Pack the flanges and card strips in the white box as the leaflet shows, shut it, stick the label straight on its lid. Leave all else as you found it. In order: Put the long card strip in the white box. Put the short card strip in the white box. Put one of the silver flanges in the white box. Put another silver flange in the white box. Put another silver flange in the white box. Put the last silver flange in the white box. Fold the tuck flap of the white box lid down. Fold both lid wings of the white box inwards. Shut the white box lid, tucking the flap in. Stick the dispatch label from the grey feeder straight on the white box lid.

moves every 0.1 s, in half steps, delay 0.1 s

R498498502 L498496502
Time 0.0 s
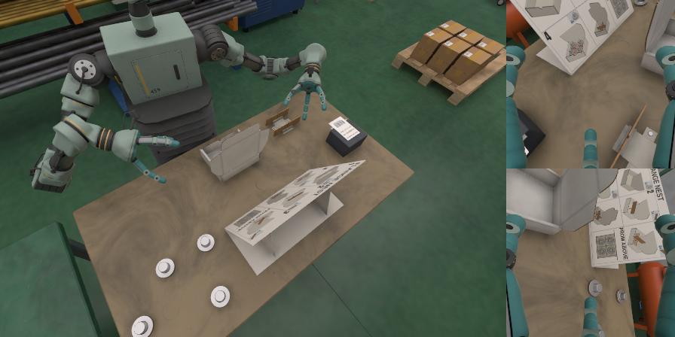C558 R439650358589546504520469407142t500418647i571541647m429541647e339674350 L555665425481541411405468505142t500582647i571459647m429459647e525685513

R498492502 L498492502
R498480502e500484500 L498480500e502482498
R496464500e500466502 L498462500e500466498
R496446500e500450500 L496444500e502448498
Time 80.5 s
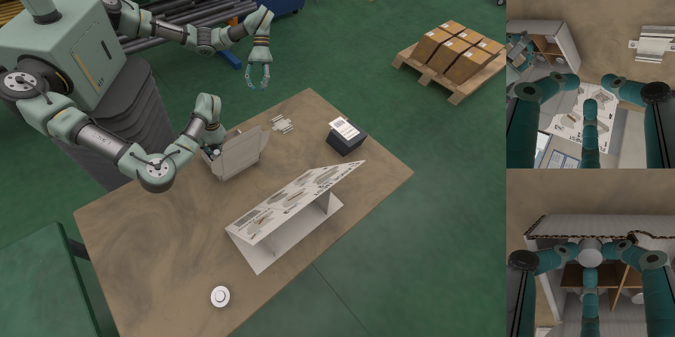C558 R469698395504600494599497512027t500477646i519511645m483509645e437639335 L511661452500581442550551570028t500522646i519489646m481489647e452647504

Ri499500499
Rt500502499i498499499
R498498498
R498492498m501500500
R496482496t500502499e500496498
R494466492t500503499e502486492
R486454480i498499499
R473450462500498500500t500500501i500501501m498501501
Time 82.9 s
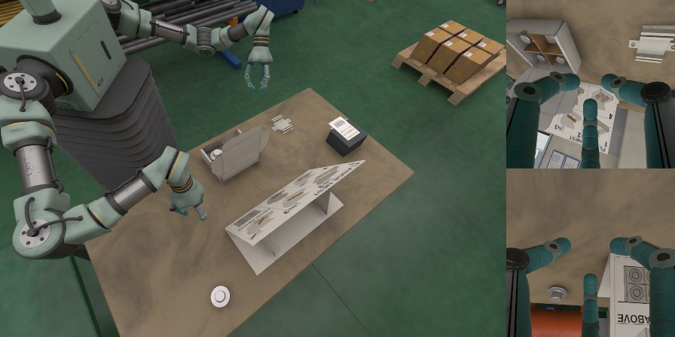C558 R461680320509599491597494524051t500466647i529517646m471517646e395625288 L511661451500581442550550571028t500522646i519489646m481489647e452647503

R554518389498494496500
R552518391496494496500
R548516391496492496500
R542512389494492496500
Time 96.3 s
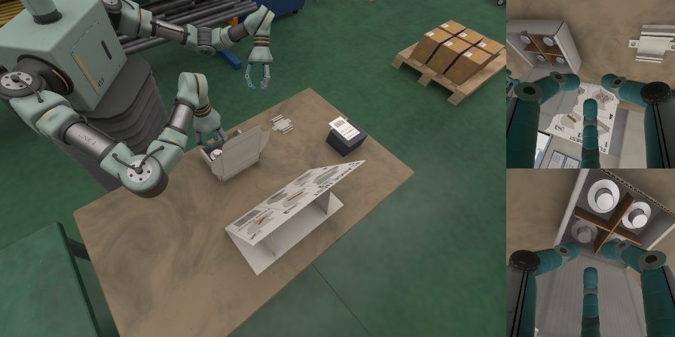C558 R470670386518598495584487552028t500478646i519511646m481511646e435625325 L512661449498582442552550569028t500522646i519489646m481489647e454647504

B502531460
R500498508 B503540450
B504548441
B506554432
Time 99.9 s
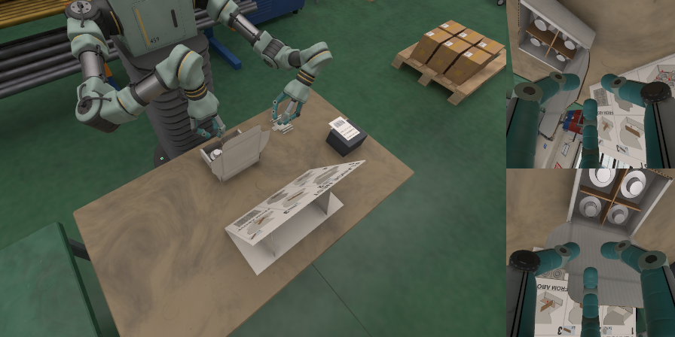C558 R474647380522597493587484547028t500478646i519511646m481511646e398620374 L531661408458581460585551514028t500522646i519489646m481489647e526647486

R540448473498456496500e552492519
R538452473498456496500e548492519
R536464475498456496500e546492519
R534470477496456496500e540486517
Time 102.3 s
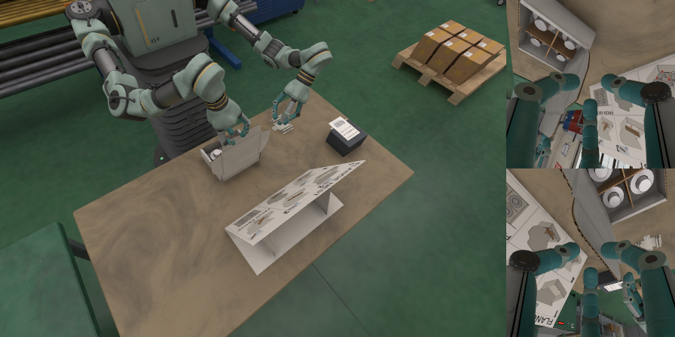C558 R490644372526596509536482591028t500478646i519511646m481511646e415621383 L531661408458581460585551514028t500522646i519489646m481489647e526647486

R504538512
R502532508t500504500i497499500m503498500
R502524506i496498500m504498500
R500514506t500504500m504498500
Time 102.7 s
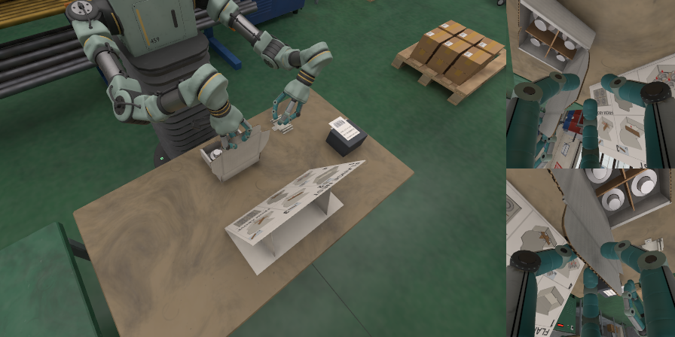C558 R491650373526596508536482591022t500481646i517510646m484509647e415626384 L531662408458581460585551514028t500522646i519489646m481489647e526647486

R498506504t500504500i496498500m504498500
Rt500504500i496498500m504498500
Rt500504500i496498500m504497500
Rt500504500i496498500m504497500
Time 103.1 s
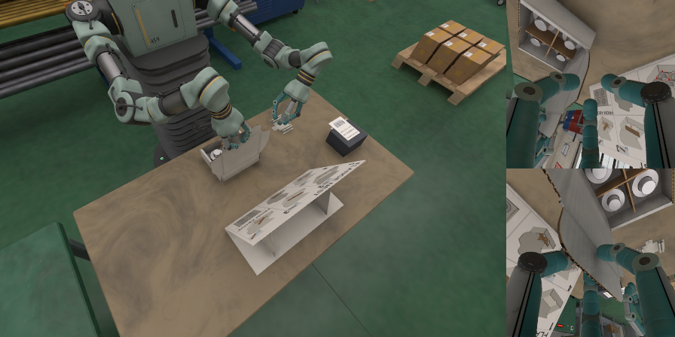C558 R491651373526596508536482591014t500485646i513508646m487507647e415627384 L531662408458581460585551514028t500522646i519489646m481489647e526647486

R496496502496500496500t500504500i496498500m504497500
R494496504492500494500t500504500i496497500m505498500
R494498506484500488500t500504500i496497500m505498500e490534504
R492498506476500482500t500504501i500500499m505497500
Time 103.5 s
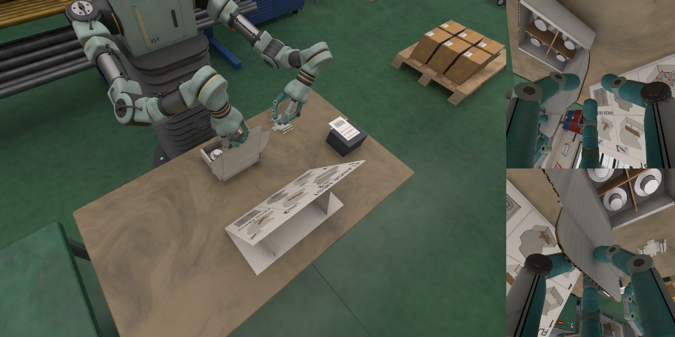C558 R491651374531595502535486593005t500490647i510505647m491504648e414629384 L531662408458581460585551514028t500522646i519489646m481489647e526647486

R490500508470500478500t500503500i500500499m506497499
R490500510468500477500t500509495i486492492m513493492
R490500510466500475500t500517488i474485482m524488481e478570518
R490500510466500473500t500523483i467480472m531484471
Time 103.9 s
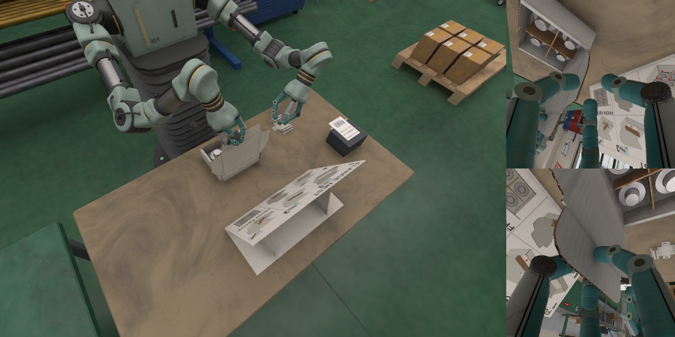C558 R490651375545588484534500594000t500493645i509505646m494502646e409640385 L531661408458581460585551514028t500522646i519489646m481489647e526647486

R490500510464500473500i468481473m530485473
R490498510464500473500
R490500510464500473500i469481474
R490500510466502473500
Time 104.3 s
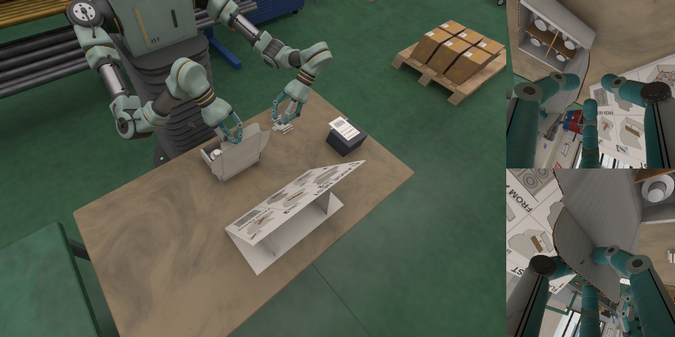C558 R490651376556576468535513593000t500493645i509505646m494502646e404653389 L531661408458581460585551514028t500522646i519489646m481489647e526647486

R488502510464502473500m530486474
R490502510464502473500
R490504508464500473500e452556523
R490504508464500473500t500521486
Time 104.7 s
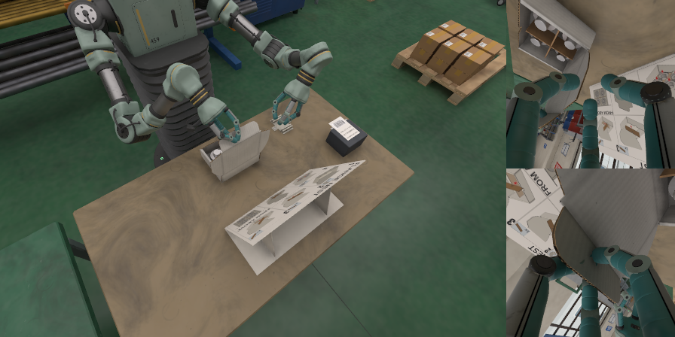C558 R489652377568555452539528588000t500493645i509505646m495502646e397663394 L531662408458581460585551514028t500522646i519489646m481489647e526647486

R490504508464500473500
R490506506462500473500
R492506506462502473500
R492506504464502473500i469480474
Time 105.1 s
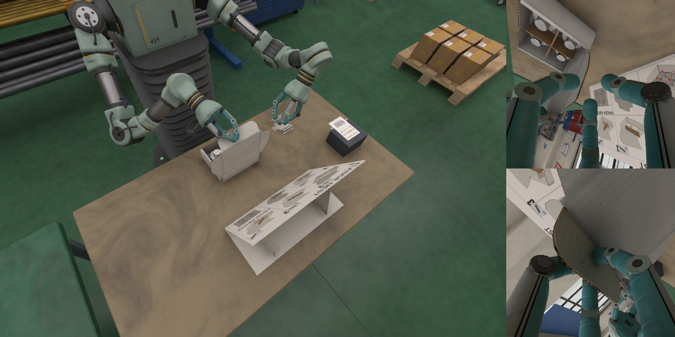C558 R488653378575535444543539581000t500493645i509505646m495502646e387670397 L531661408458581460585551514028t500522646i519489646m481489647e526647486

R492506504464502473500
R494508504464500473500m531487474
R494508502462500471500m531487473
R494508502464500471500t501521486i470480473
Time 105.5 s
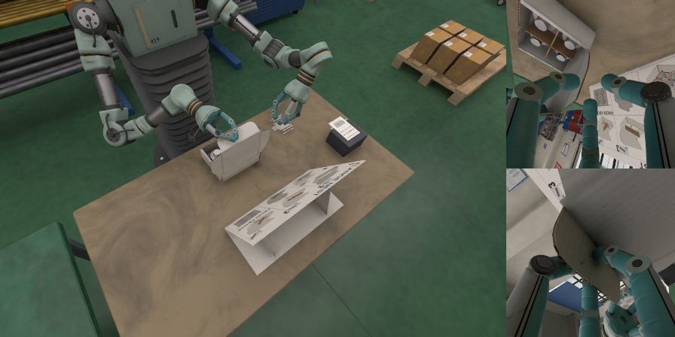C558 R488654379578510438551547572000t500493645i509505646m495502646e378675400 L531661408458581460585551514028t500522646i519489646m481489647e526647486

R494508502464500473500t501521486
R494508502464500473500t501521486
R494508502464500475500t501521486
R496506500468500477500t501521486i470479473
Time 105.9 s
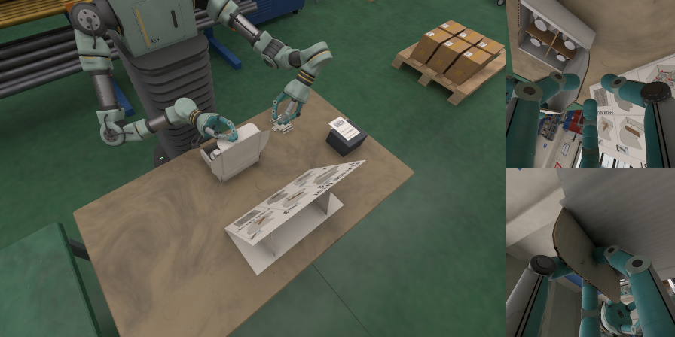C558 R487656379578484440559553561000t500494645i509505646m495502646e373680404 L531662408458581460585551514028t500522646i519489646m481489647e526647486

R496504500476502482500t501521486
R498502500484502486500t501521486
Rt501521486
R496498500496500496500t501521486m531488473
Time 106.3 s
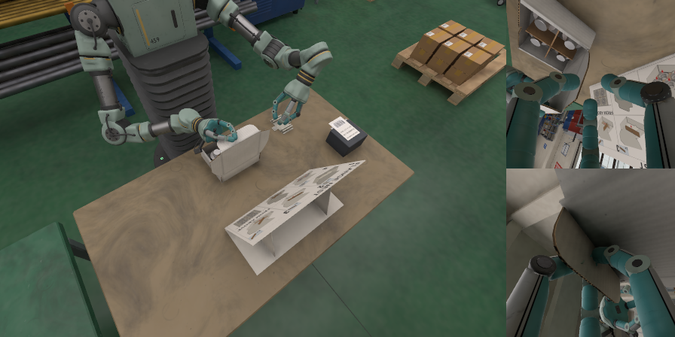C558 R487657379576470442563555555000t500493645i509505646m495502646e373682407 L531661408458581460585551514028t500522646i519489646m481489647e526647486

R496496500t501521486
Rt501521486
Rt501520486
Rt501520486
R498494498502500502500t501520486
R498492498508500504500t501520487
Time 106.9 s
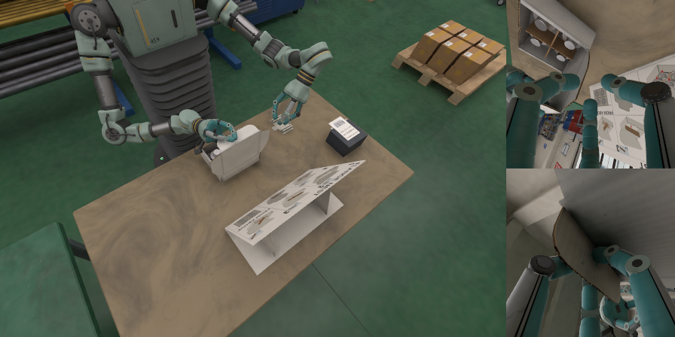C558 R487657379576471442563555555000t500493645i509505646m495502646e372682407 L531662408458581460585551514028t500522646i519489646m481489647e526647486

R496490498516500510500t501520487
R496488498524502516500t501520487i470479473
R496486498530502522500t501520487
R498484498532500525500t501520487
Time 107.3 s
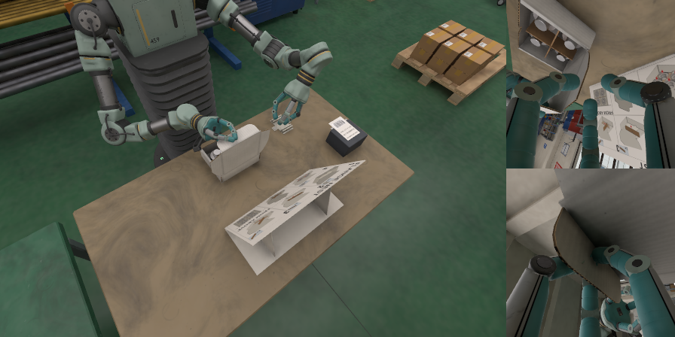C558 R487656379578486439559552562000t500494645i509505646m495502646e373681405 L531662408458581460585551514028t500522646i519489646m481489647e526647486

R498484498534500527500t501520487
R498484498536500527500t501520487e536472471
R498486498536500527500t501520487
R498486498536500527500t501520487m531489473
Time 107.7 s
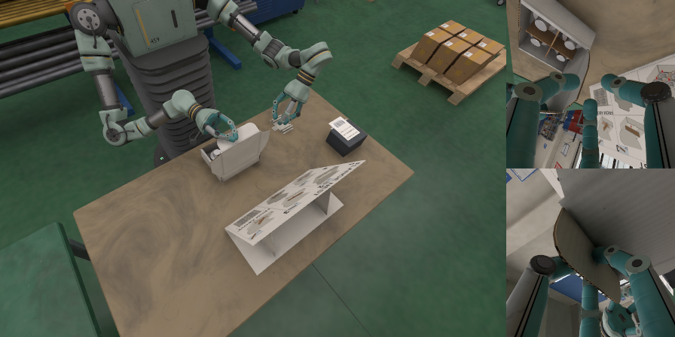C558 R487654379578513439550546573000t500494645i508505646m495502646e379676401 L531661408458581460585551514028t500522646i519489646m481489647e526647486

R498486496536500527500t501520487
R498484496536500527500t501515491i476483481m524489482
R498484496536500527500t500505497i491494495m509497495
R496482498536500527500t500499500i501500500m499500500
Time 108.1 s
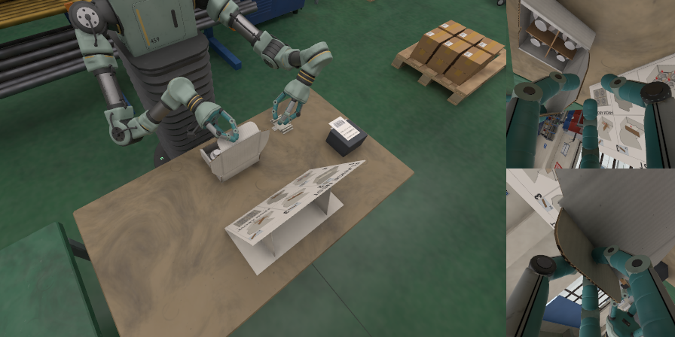C558 R488653378573542446542535584000t500493645i509505646m494502646e389672399 L531662408458581460585551514028t500522646i519489646m481489647e526647486

R492478500538500527500t500498500i502501500m498501500
R486472504538500527500t500497500i502501500m498502500
R476464510538500527500t500496499i503501499m497502499
R468460513536500525500t500489501i509505499m489507500e548438471
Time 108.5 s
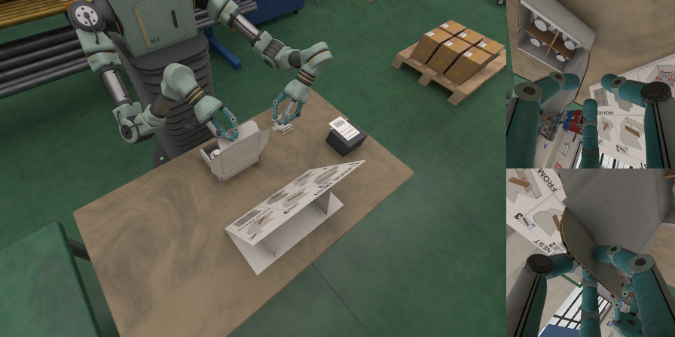C558 R486650379565563457538523590006t500490645i512507647m492504646e401665398 L531662408458581460585551514028t500522646i519489646m481489647e526647486

R458460503536498523500t500489501i509505499e503418436
R444462485536498519500i506503500e454400405
R429472459540498513500e418408405
R421484441542498509500i500500501e413438431
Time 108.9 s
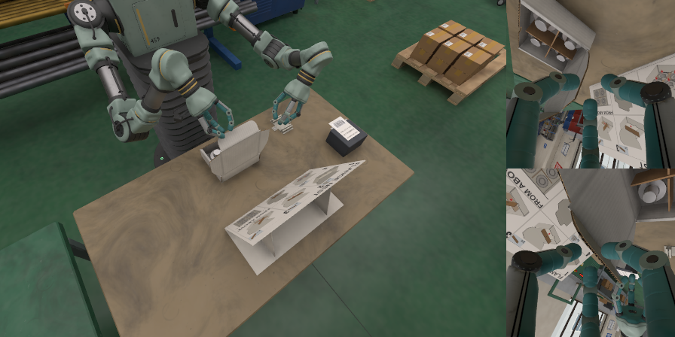C558 R475644376556579475535504594027t500479646i520511646m482510647e396649384 L531662408458581460585551514028t500522646i519489646m481489647e526647486

R425500427546498507500e423468459
R435516423546498507500t500499500e444484477
R449530425544502509500e462492487
R459540429542502509500e480494492
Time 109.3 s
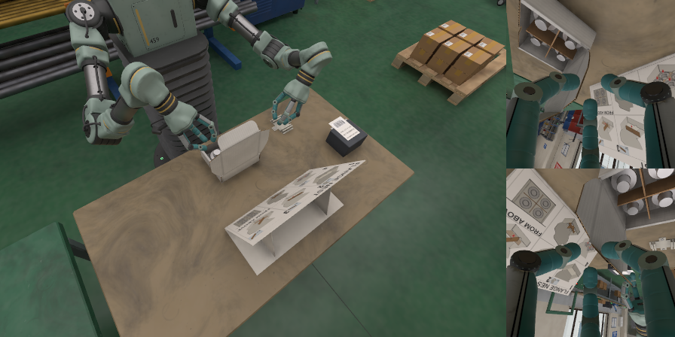C558 R465647364553585496535482592028t500478646i519511647m481510647e384644378 L530661408458581460585550514028t500522646i519489646m481489647e526647486

R465548435542504509500e492496496
R467552441542504507500
R469552450540504505500
R471546460536504501500
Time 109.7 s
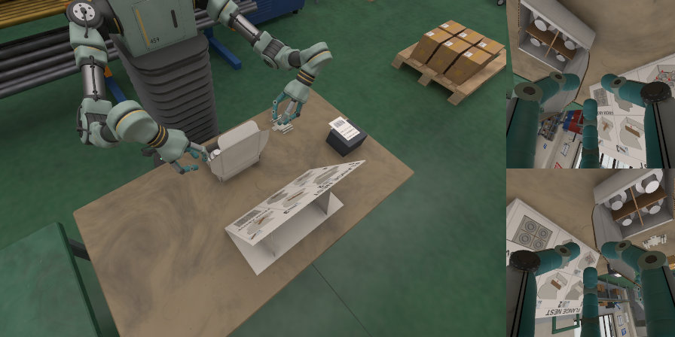C558 R459656354549585518538461584028t500478646i519511647m481510647e382644377 L531662408458581460585550514028t500522646i519489646m481489647e526647486

R478534472528502500500
R484524484520502500500
R492512494
R496502500
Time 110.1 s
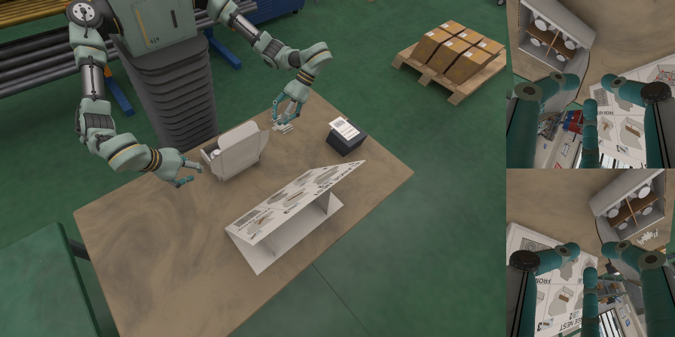C558 R456662350549582530539449576028t500478646i519511647m481510647e381643377 L531661408458581460585550514028t500522646i519489646m481489647e526647486

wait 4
R500496502
hold
R500496502
hold
hold
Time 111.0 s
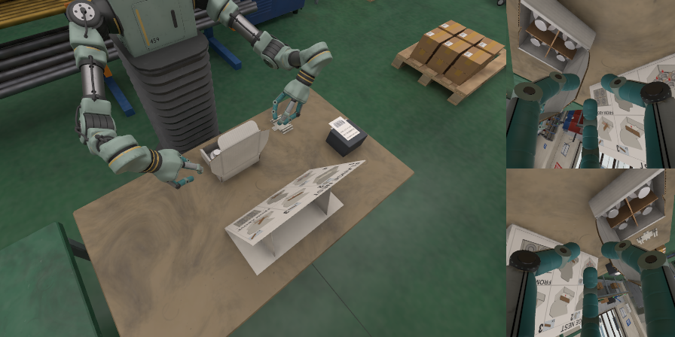C558 R456661350549582530539449577028t500478646i519511647m481510647e382643377 L531661408458581460585550514028t500522646i519489646m481489647e526647486

R504500506 L494500498
R510504512 L488504490
R522510522498500498500 L480510478
R530516528 L472516470502500500500
R539520533 L465522465
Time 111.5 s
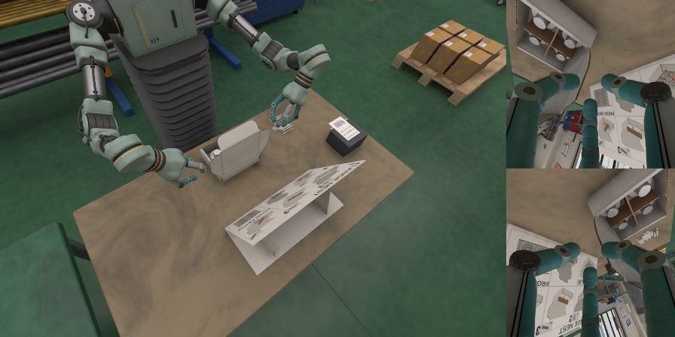C558 R461664353550582529539449577028t500478646i519511647m481510647e384646378 L527664403458582460585551514028t500522646i519489646m481489647e524648484

R541524533498500498500e538528523 L465524465
R536524529 L466524469
R534524525 L468524475500500498500
R528522524 L470522480
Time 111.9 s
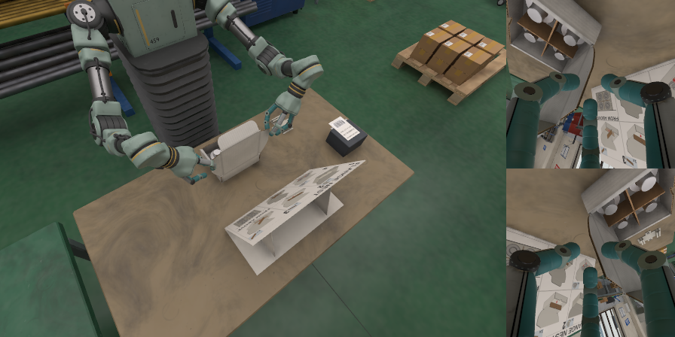C558 R468669358550582528539450577028t500478646i519511647m481510647e389650382 L521669397458582461585550514028t500522646i519489646m481489647e520650479

R524520522t500503500i496498500m504498500 L474518482t500496500i497502500m504502500
R518514516t500504500i495497500 L480514486t500495500i496502500m504503500
R512508510m505498500 L486510492m504503500
R506504506t500504501i495497500m505498500 L492504496t500495500i496502500m504503500
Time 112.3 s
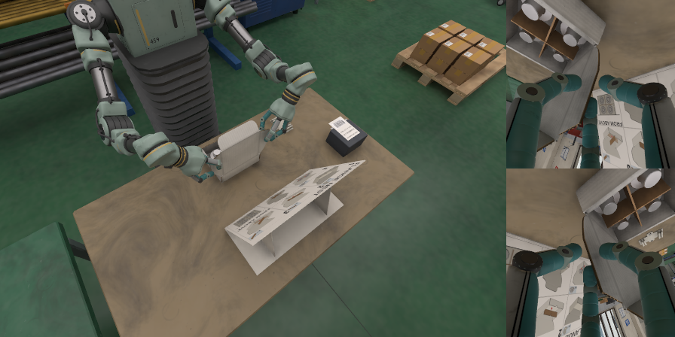C558 R471672360550582528539450577019t500482646i515509647m485509647e392652384 L518672395459582461586550514020t500517646i516491646m485491647e516653477

Rt500504501i495497500m505497500 Lt500495500i496502500m505503500e488502488
Rt500505500i495497500m505497500 L498496502t500495500i496502500m505503500
Rt500506500i495497500m505497500 Lt500495500i496503500m505503500
Rt500506500i499499500m505497500 Lt500495500i496503500m505503500
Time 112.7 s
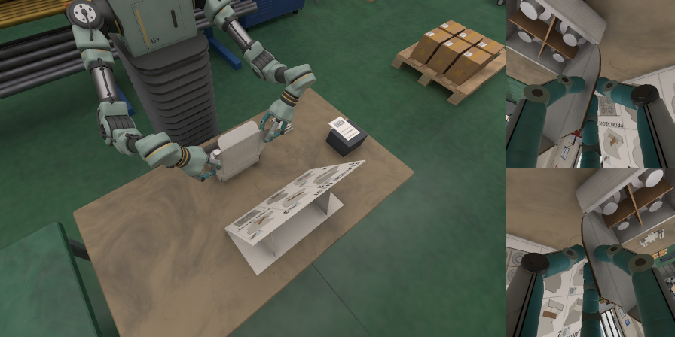C558 R471672360550582528539450577009t500487647i511506647m490506647e392653384 L518672395459582461585550514010t500512647i512493646m490494647e515653476

Rt500505500i500500499m505497500 Lt500495500i496503500m505503500
Rt500506500i500500499m505497500 Lt500495500i496503500m505503500
Rt500505499i498499499m502499499 Lt500494500i500500499
Rt500509495i487493493m510494493 Lt500492496i490506494m510506494
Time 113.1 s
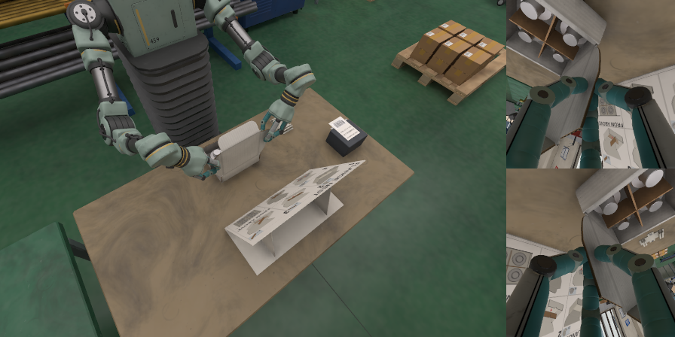C558 R471672360550582528539450577003t500492648i512507647m494504647e392653384 L518672395459582461585550514003t500508648i511494647m494496648e515653476

R498496504500502500500t500514491i480488488m517490487 Lt500485490i480511486m519511485
R498496504500506500500t500512492i481489488m516490488 L496498504500496500500t500479485i473516479m526515477
R496494506500510500500t500513492i480489487m517489487 L496496506500490500500t500480486i474515480
R494494508498518500500t500513492 L494494510498482500500m524514480
R492494510498526498500 L492494512498474500500
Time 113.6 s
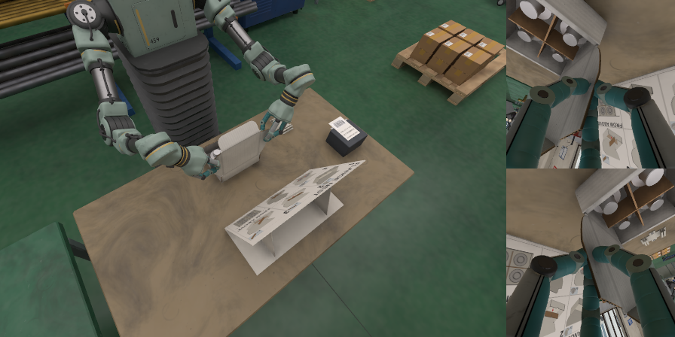C558 R471672360551582526542450576000t500493646i510505646m495503646e390654385 L518672395460582459585550517000t500507646i509495646m496497646e515655477

R490494514498534498500 L490494514498466500500
R490494514500538498500e482532518 L488494514500462500500
R490494516500542500500t500516490i478488485m519489485e484532518 L488496514500460500500
R492494516500542500500t500518489i475487483m521487483e488530518 L486496512500458500500
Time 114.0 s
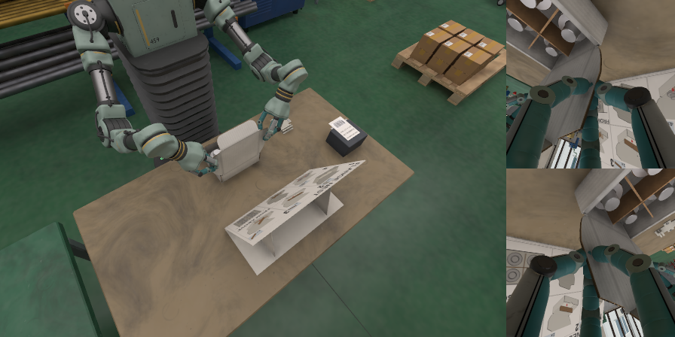C558 R470672362556582513558450564000t500493646i510504646m496503646e386660387 L516672396471582451579550537000t500507646i510496646m496497646e514661483

R492494518498542498500t500520487i473486480m523486480e486526516 L486496512498458500500
R494494518498540498500e490524518 L484496512498458498500i474513481
R494496518498540498500e494522518 L484496510498460498500
R496496520500542498500e500520518 L482496510498460500500
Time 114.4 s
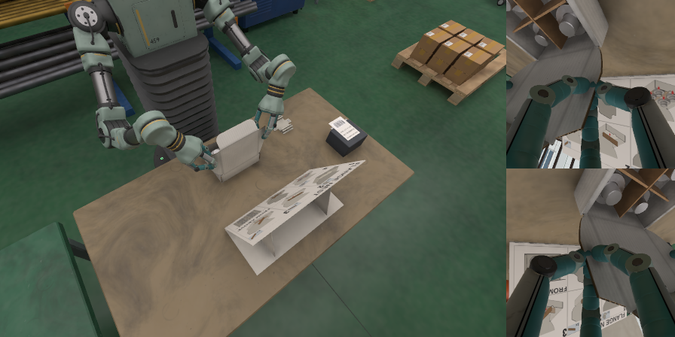C558 R469672364558582499571450550000t500493646i510504646m497502645e383665390 L515672398484582445569550553000t500507646i510496646m496497646e512666486

R496496520500542498500e502518516 L482496510498460500500
R498494520500542498500e508518518 L482496508498458500500
R498496520498540498500 L480496506498458500500
R500496522498540498500 L480496506498458500500
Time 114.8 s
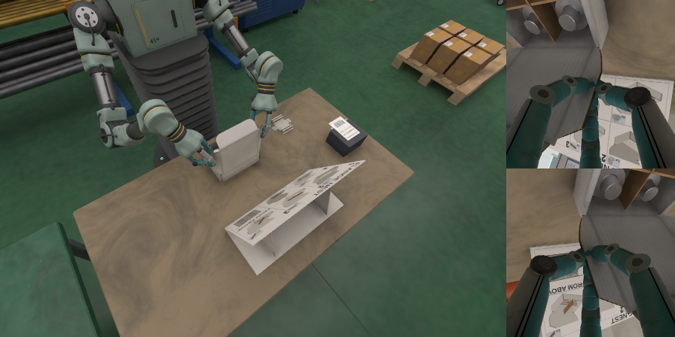C558 R469672366557581484581450531000t500492646i510503646m496502645e383668394 L513672399499581441553550568000t500507646i510496646m496498646e509670488

R500496522498540498500 L478498506498460500500e468518487
R502496522498542496500 L478498506496460498500e464520483
R502498522496542494500 L476498506496460498500e458522483
R502498524496540494500 L476500506494460498500
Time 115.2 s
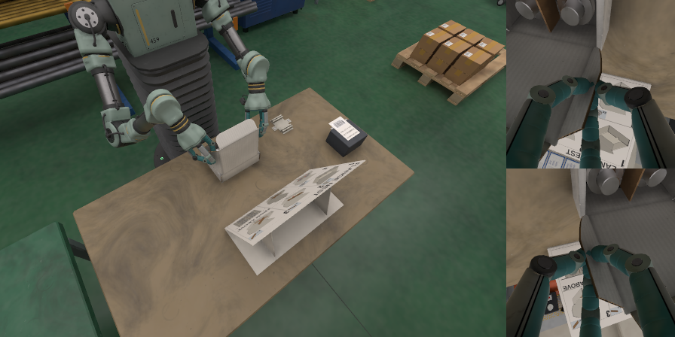C558 R469672369552579467585448507000t500492646i510503646m496502645e386672398 L510672400516579441532552579000t500507646i509496646m496498646e503673486

R502500526494538492500 L476502506492462496500
R500502526492538490500 L476504506488462494500
R500504528490536488500 L474506508486464494500
R500506528488536486500 L472508508484464494500
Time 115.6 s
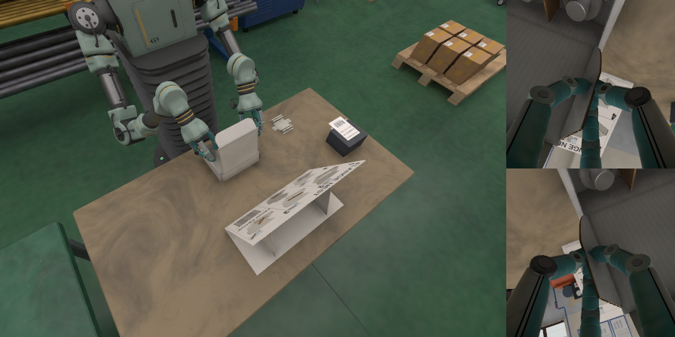C558 R469673372547575454582443492000t500493646i510504646m496502645e390676405 L507673401530575442517556581000t500507646i509496646m496498646e494678485

R498508528486532484500 L474510510480468492500
R496512530482528482500 L474512512478472488500
R492516528478520478500 L476516516474480484500
R490518528474514476500 L476520518470486480500
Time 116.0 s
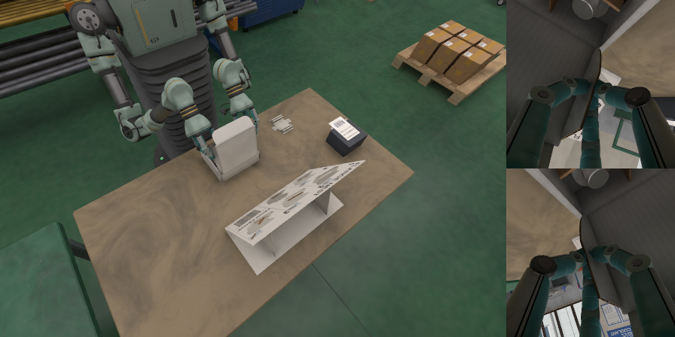C558 R468675376544564437572432482000t500493646i509504646m496502645e388682412 L504675403547564439504567574000t500507646i509495646m496498646e489683489

R488522526470508476500 L476524518468492479500
R488524526468504477500 L478526520468496477500
R488528524466500479500 L480530520470502474500
R486530522466496479500e430498485 L482532520470504474500e537500569
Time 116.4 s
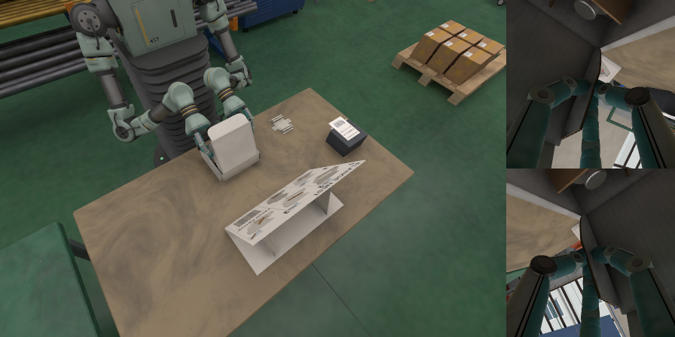C558 R466678380549543424560420493000t500493646i509504646m496502645e376685413 L501678406558543431511580559000t500507646i509495646m496498646e492686502

R488528520468494481500 L484532516472506474500
R488526516470494482500 L486530516476506476500
R492520514478494486500 L488524512482506480500
R494514510484496492500 L492516508488506486500
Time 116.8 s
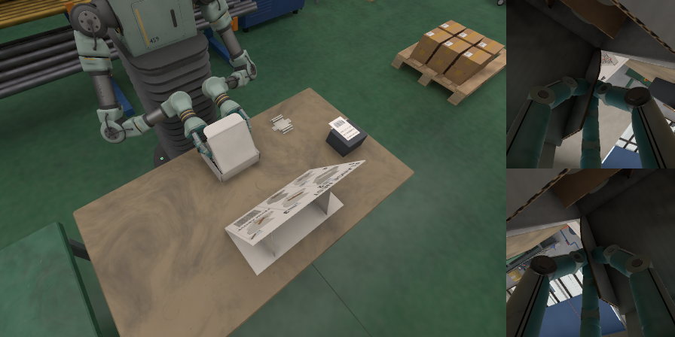C558 R464683382555523420550414510000t500493646i509504646m495502645e366684411 L499682408560523424525586545000t500507646i509495646m495498646e497686512

R496506508492496496500 L494510504
R498502506
hold
L496502502
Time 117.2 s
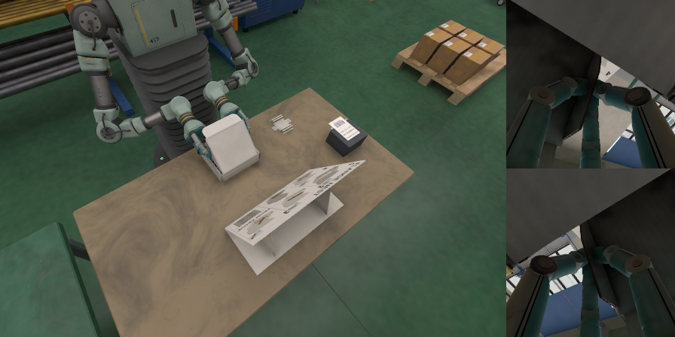C558 R464684383557519420548414514000t500493646i509504646m495502645e364684411 L498683408560519422528586542000t500507646i509495646m495498646e498686513

hold
Rt500519488i475486481m523487481 Lt500478485i472516477m527515475
R498498502t500511492i482490487m515492488 Lt500475482i469518472m531517470
R496498500t500497498i498499496m499502497 Lt500474481i468518471m531517469
R494498498t500487500i509506500m487508501
R492498498t500486501i511507501m485510502
